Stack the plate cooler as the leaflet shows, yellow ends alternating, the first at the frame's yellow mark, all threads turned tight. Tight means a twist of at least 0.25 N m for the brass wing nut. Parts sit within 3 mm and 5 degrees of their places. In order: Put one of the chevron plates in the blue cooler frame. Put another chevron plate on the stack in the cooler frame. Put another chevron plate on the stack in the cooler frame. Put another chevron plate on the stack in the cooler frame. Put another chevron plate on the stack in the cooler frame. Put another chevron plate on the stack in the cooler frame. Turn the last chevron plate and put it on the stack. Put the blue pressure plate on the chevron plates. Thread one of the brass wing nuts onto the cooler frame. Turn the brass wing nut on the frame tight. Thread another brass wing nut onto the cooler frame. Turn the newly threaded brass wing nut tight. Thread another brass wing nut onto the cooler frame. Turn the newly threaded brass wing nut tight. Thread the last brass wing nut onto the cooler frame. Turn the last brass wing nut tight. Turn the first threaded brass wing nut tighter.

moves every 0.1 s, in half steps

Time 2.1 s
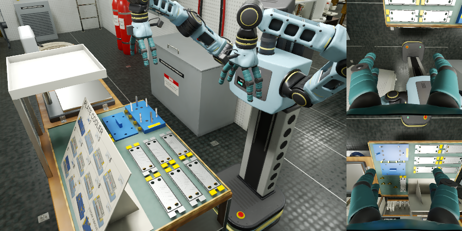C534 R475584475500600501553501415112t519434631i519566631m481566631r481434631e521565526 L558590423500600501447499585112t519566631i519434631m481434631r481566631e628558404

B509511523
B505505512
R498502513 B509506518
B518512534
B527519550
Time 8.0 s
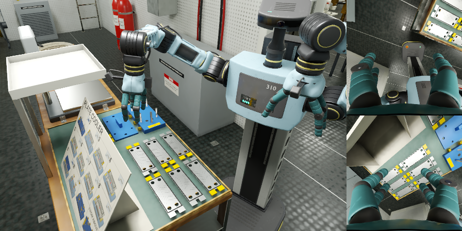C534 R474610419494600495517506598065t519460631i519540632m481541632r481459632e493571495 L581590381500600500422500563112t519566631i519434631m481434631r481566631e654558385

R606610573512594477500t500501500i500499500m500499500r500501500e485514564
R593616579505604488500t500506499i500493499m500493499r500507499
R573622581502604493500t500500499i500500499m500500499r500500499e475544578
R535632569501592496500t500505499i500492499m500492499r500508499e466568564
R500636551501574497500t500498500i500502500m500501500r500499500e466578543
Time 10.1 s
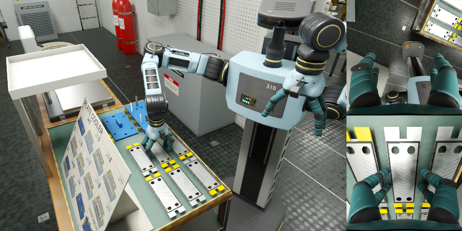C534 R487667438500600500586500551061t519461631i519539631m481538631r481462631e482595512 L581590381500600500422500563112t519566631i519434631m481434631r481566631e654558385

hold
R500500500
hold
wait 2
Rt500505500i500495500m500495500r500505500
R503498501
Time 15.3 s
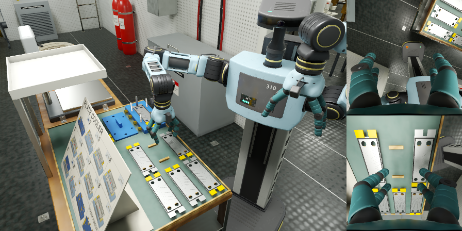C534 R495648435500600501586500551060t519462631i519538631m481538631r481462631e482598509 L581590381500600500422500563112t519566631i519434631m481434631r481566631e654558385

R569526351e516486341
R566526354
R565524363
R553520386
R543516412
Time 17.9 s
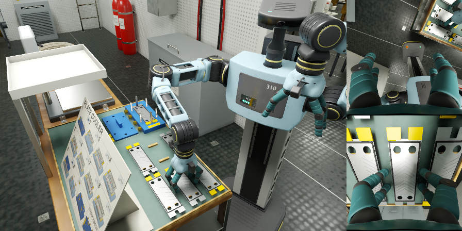C534 R512667395500600500586500551060t519462631i519538631m481538631r481462631e491602469 L581590381500600500422500563112t519566631i519434631m481434631r481566631e654558385

R501510504
hold
hold
hold
Rt500505500i500495500m500495500r500505500
hold
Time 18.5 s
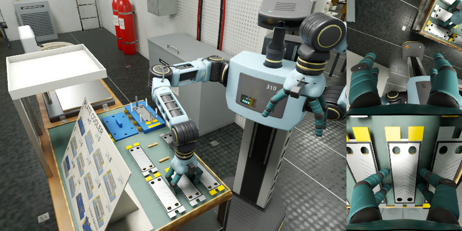C534 R512668396500600500586500551059t519462631i519537631m481538631r481462631e491603469 L581590381500600500422500563112t519566631i519434631m481434631r481566631e654558385

Rt500505500i500495500m500495500r500505500
Rt500501500i500499500m500499500r500501500
Rt500505499i500493499m500493499r500507499
Rt500509499i500486498m500486498r500514498
Rt500511498i500482497m500482497r500518497
hold
R501494502r500516497
R498470507
R494444519
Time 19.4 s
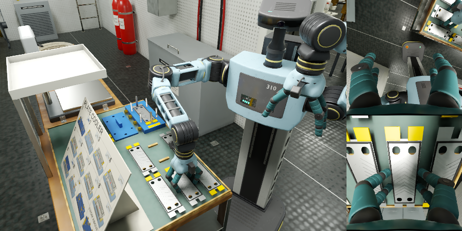C534 R512667396500600500586500551051t519467631i519534631m481534631r481467631e491602469 L581590381500600500422500563112t519566631i519434631m481434631r481566631e654558385

R476422550
R456418586
R443422615
R435432631e463476632
R434444639
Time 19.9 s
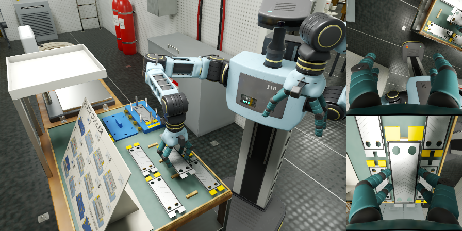C534 R503650413500600499586501551051t519467631i519534631m481534631r481467631e484596488 L581590381500600500422500563112t519566631i519434631m481434631r481566631e654558385

R435454643
R438462646
R439468648502500499500
R439474648499500498500
R438480651496500495500
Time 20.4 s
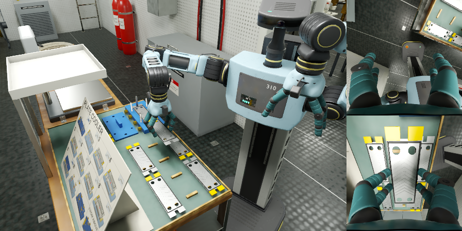C534 R490643440500600498586501551051t519467631i519534631m481534631r481467631e483599520 L581590381500600500422500563112t519566631i519434631m481434631r481566631e654558385

R440484652494500494500
R440488652491500492500
R443490653491500492500
R442494651491500492500e580556604
R445498648492500494500
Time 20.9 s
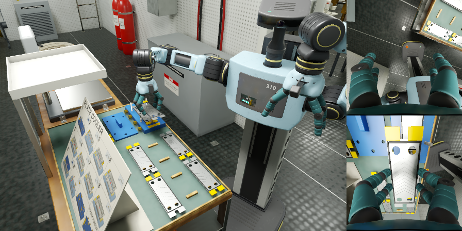C534 R476639476505599490586501551051t519467631i519534631m481534631r481467631e497610549 L581590381500600500422500563112t519566631i519434631m481434631r481566631e654558385

R450502636492500494500
R459506612e555520547
R469508586e543506534
R481512557e528496522
R489514537e520494515
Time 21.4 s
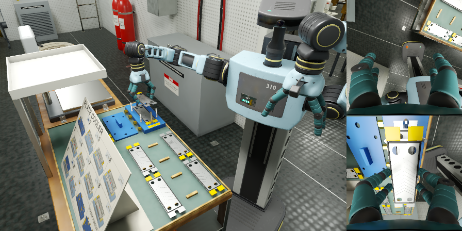C534 R467641498508599486586501551051t519467631i519534631m481534631r481467631e509615560 L581590381500600500422500563112t519566631i519434631m481434631r481566631e654558385

Re511494509
R499504509
hold
hold
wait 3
R504498499
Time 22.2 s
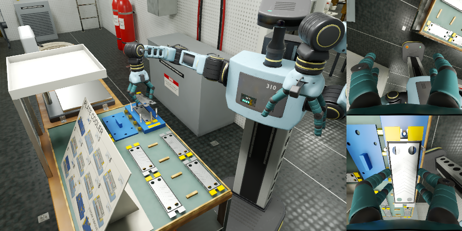C534 R466643501508599486586500551051t519467631i519534631m481534631r481467631e511614561 L581590381500600500422500563112t519566631i519434631m481434631r481566631e654558385

R506496498
hold
hold
hold
R503510501
R503522501
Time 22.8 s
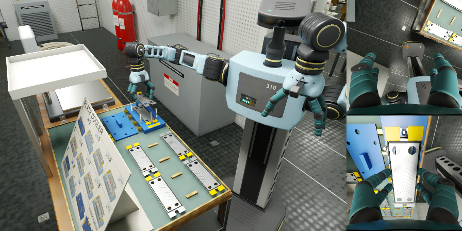C534 R466643500508599486586500551051t519467631i519534631m481534631r481467631e511614561 L581590381500600500422500563112t519566631i519434631m481434631r481566631e654558385

R503534501
R503542501500500500500
R503546501
R503548501
R504546499508500504500
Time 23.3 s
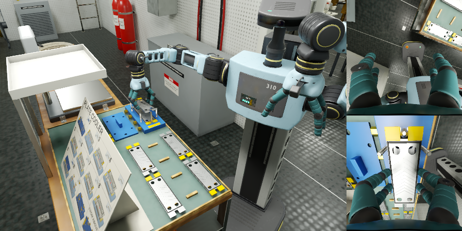C534 R466652500508599487586500551051t519467631i519534631m481534631r481467631e513614562 L581590381500600500422500563112t519566631i519434631m481434631r481566631e654558385

R504542499516500510500
R505540496519500513500
R503536497519500513500
R504526499513500508500
R504512499508500506500
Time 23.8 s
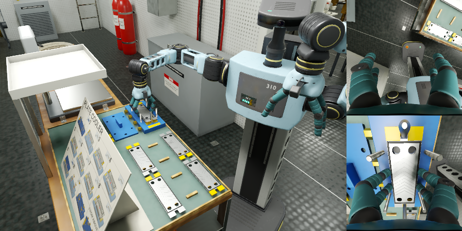C534 R466660500502600498586499551051t519467631i519534631m481534631r481467631e512613562 L581590381500600500422500563112t519566631i519434631m481434631r481566631e654558385

hold
hold
R503498501
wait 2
Rt500505500i500491499m500491499r500508499
Rt501500500i500501500m500499500r500499500
Rt500498500i500502500m500502500r500498500
Rt500496500i500504500m500504500r500496500
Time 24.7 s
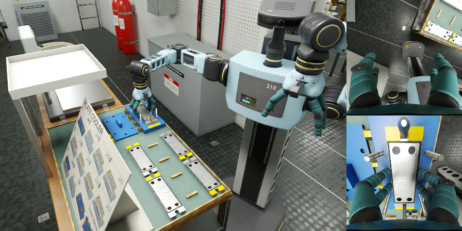C534 R466661500500600500586500551054t519465631i519536631m481535631r481465631e512612562 L581590381500600500422500563112t519566631i519434631m481434631r481566631e654558385

Rm500504500
hold
hold
Rt500499500r500499500
R502482499e497506499
R504452499e491508492
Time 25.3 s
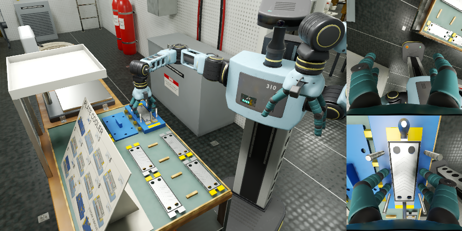C534 R466660500500600500586500551060t519462631i519538631m481539631r481462631e511613562 L581590381500600500422500563112t519566631i519434631m481434631r481566631e654558385

R513420483
R529396461
R550406429
R572436397
R586474377
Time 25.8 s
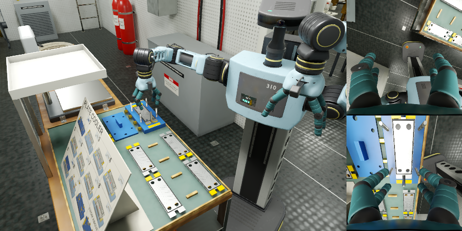C534 R475643487499600500586500551060t519462631i519538631m481539631r481462631e504611556 L581590381500600500422500563112t519566631i519434631m481434631r481566631e654558385

R594498368
R598512367
R599518365
R597522365
R596524363497500499500e440476360
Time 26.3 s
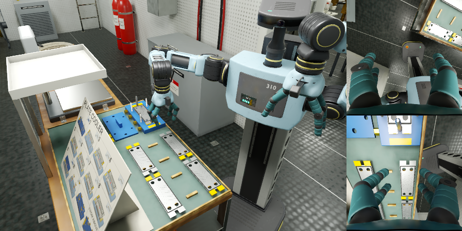C534 R494646458499600501586500551060t519462631i519538631m481539631r481462631e488605535 L581590381500600500422500563112t519566631i519434631m481434631r481566631e654558385

R594526364e453474349
R594524364
R592524363
R592524363
R591526365
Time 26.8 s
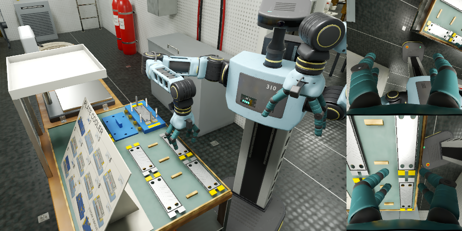C534 R513651429499600501586500551060t519462631i519538631m481539631r481462631e481601501 L581590381500600500422500563112t519566631i519434631m481434631r481566631e654558385

R588524370
R579522386e538500370
R563518410e539496399
R546512435e530500431
R532508456e524500452
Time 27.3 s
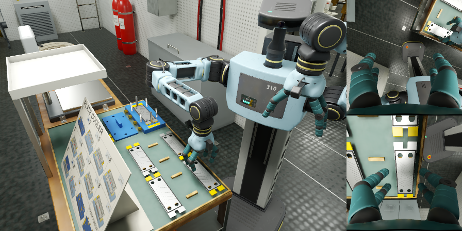C534 R527655408500600501586500551060t519462631i519538631m481539631r481462631e488600475 L581590381500600500422500563112t519566631i519434631m481434631r481566631e654558385

R520506472e514502472
Re508504485
hold
hold
hold
hold
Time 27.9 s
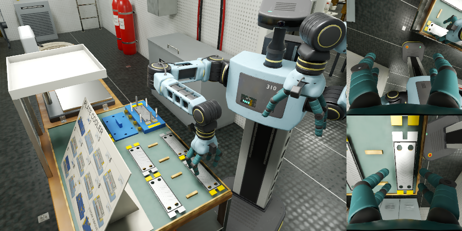C534 R529656405500600500586500551060t519462631i519538631m481539631r481462631e490601471 L581590381500600500422500563112t519566631i519434631m481434631r481566631e654558385

hold
hold
R499500504
hold
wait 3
R499520503
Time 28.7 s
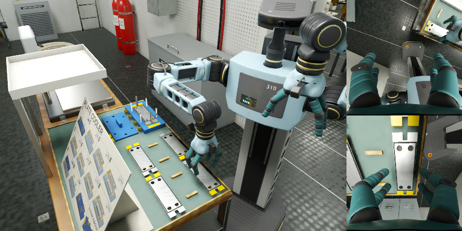C534 R528656405500600500586500551060t519462631i519538631m481539631r481462631e490601471 L581590381500600500422500563112t519566631i519434631m481434631r481566631e654558385

R499542503
R499556503
R501552502
R501538502
R501520502
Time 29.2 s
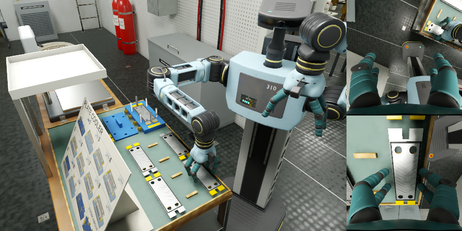C534 R528665405500600500586500551060t519462631i519538631m481539631r481462631e489605471 L581590381500600500422500563112t519566631i519434631m481434631r481566631e654558385

R496508499
R493504498
R493506498
R496508499
Rm500499500
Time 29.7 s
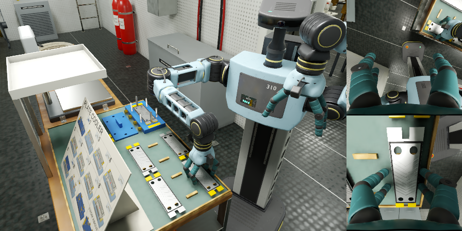C534 R527667405500600500586500551061t519462631i519539631m481539631r481462631e489606471 L581590381500600500422500563112t519566631i519434631m481434631r481566631e654558385

R501502502
hold
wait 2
Rt500505500i500495500m500495500r500505500
hold
Rt500505500i500495500m500495500r500505500
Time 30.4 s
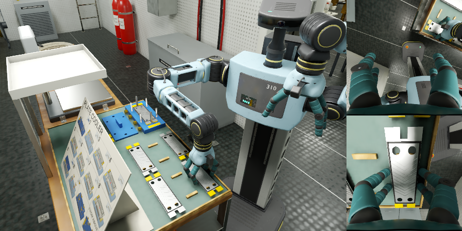C534 R527668405500600500586500551054t519466631i519536631m481536631r481465631e489606471 L581590381500600500422500563112t519566631i519434631m481434631r481566631e654558385

Rt500504500i500495500m500495500r500504500
Ri500494499m500494499r500506499
Rt500508499i500488498m500488498r500512498
Rt500511498i500482497m500482497r500517497
Rt500511498
R501498502
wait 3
R499484504
R495458510
R479432532
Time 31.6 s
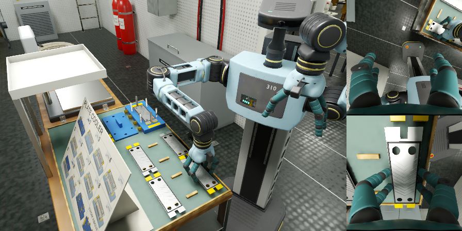C534 R527664405500600500586500551051t519467631i519534631m481534631r481467631e489605472 L581590381500600500422500563112t519566631i519434631m481434631r481566631e654558385

R458420564
R439418596
R426424615
R421434625
R418442628
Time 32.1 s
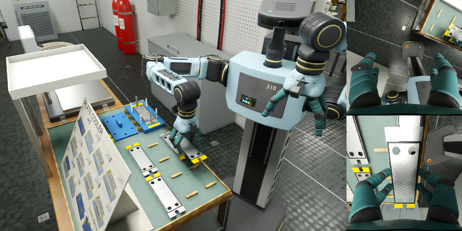C534 R513648426500600498586501551051t519467631i519534631m481534631r481467631e482600493 L581590381500600500422500563112t519566631i519434631m481434631r481566631e654558385

R418450630
R418458634
R418466636502500499500
R417474639499500496500
R417482639494500496500
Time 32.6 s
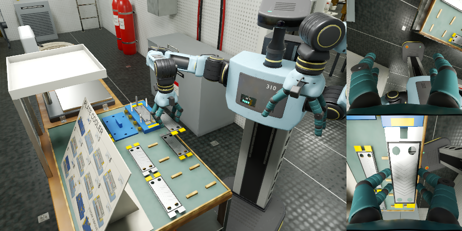C534 R495640455501600497586500551051t519467631i519534631m481534631r481467631e484603527 L581590381500600500422500563112t519566631i519434631m481434631r481566631e654558385

R415488639492500494500
R418492641489500493500
R418496641489500493500e583538607 Le500500500
R419500638492500494500
R421504631492500494500
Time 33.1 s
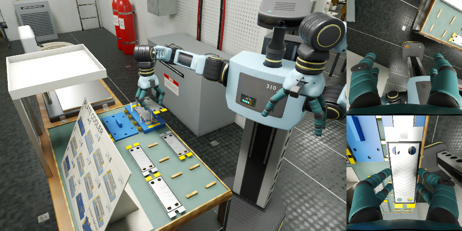C534 R478639481506599489586500551051t519467631i519534631m481534631r481467631e501610554 L581590381500600500422500563112t519566631i519434631m481434631r481566631e654558385

R432508615
R448512591
R464514564
R478514541
R487512523
